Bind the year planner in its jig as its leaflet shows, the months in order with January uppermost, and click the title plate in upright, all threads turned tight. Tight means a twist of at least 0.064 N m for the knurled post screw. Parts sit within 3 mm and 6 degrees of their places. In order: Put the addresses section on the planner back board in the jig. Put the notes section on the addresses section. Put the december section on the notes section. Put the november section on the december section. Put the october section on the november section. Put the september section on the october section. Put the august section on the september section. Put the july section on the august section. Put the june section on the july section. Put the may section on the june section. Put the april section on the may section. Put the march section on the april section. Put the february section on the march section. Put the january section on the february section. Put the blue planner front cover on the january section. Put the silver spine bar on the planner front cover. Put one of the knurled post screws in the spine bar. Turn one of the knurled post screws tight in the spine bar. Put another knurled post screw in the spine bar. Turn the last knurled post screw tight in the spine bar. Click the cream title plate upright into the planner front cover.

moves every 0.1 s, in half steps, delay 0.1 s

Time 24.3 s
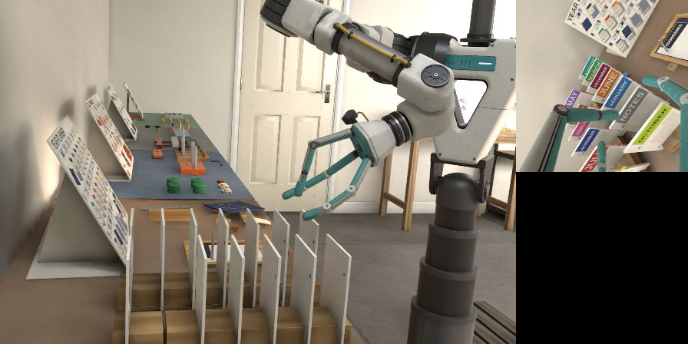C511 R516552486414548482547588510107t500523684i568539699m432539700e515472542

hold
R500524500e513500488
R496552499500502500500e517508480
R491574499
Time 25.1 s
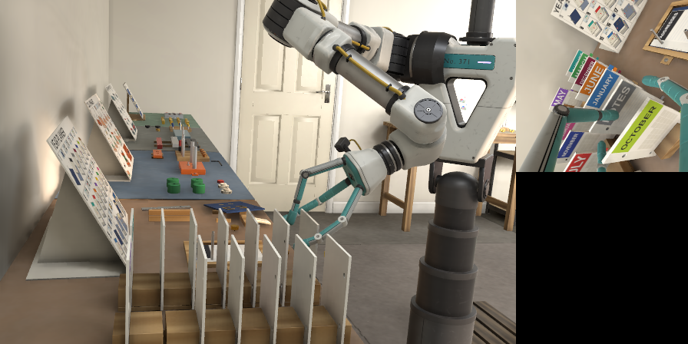C511 R513567486414548483547588510107t500523684i568539699m432539700e517477538

R491510499
hold
hold
R502498501
hold
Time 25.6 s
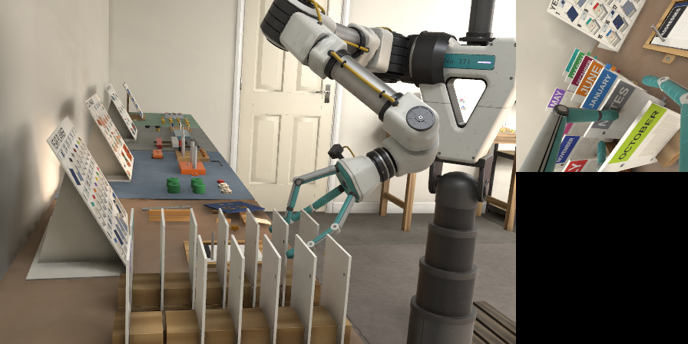C511 R511569485414549483548587510107t500523684i568539699m432539700e516479539

hold
Ri493497501m506497501
Ri489494502m511494502
Ri489494502m511494502
Ri490494501m511494501
Ri490494501m511494501
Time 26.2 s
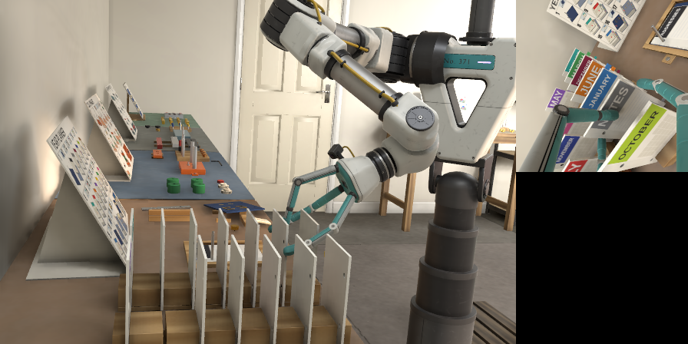C511 R511569485414549483548587510093t500523684i559534701m441534701e516479539

Ri489494501m511494501
Rm512496501
hold
Ri490497500m511498500
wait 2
R502470501
R502438499
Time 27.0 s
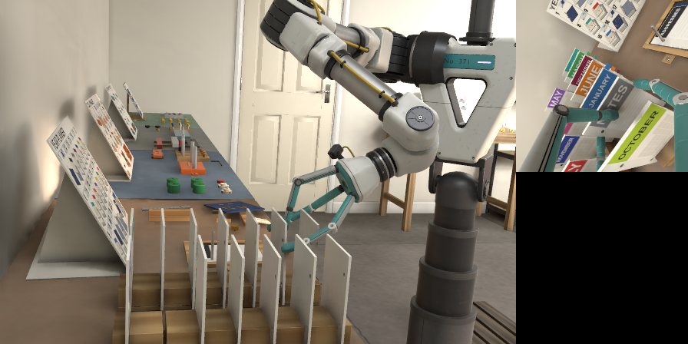C511 R511569485414549483548587510088t500523684i557531701m444530702e516479539

R502398499
R502370501e493410538
R502354501e509380541
R503348503499500498500e511378549
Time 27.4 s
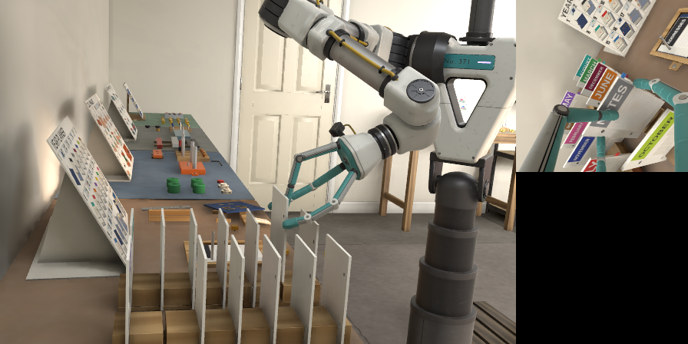C511 R511556485414549483548587510088t500523684i557530701m444530702e515470543

R495358510501500491500e493396571
R482380522505500482500
R466424533507500469500
R457464543509502460500
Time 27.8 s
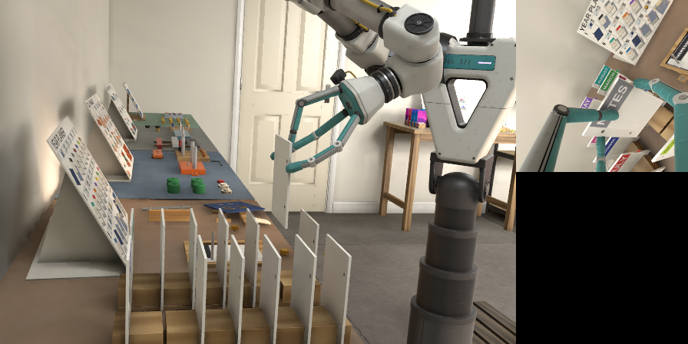C511 R510533487417553483552585511088t500523684i557530701m444530702e514452554

R452494548509502455500
R451510551509500455500
R451516551509500453500
R451518551509500453500
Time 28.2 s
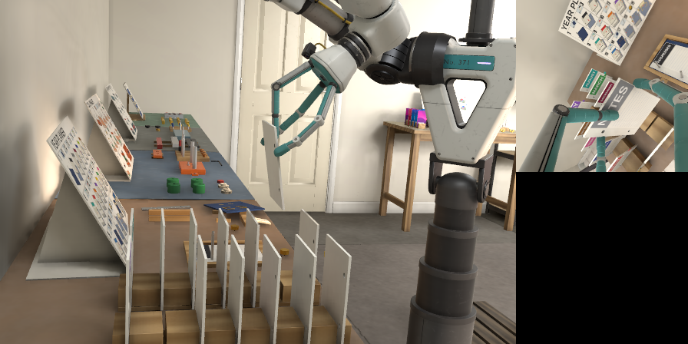C511 R503531495432572487570570514088t500523684i557530701m444530702e502452573

R451520551509500453500
R453522550509500453500
R453526550509500453500
R453528550508500451500
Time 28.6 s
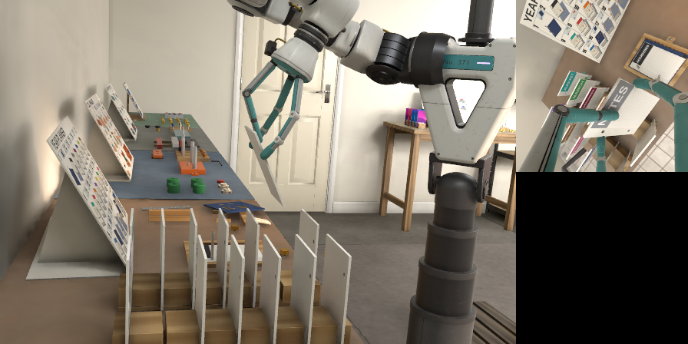C511 R496536503454588491586547517088t500523684i557530701m444530702e494460590

R453532550509500453500
R453538550511500453500
R455546550511500453500
R455554550509500453500
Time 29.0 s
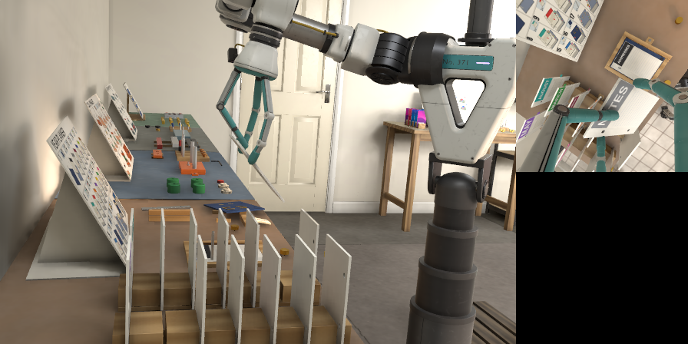C511 R489542512479598496596521519088t500523684i557530701m444530702e489469602

R456564549509500453500
R456572549509500453500
R458584548509500453500
R460594548509500453500
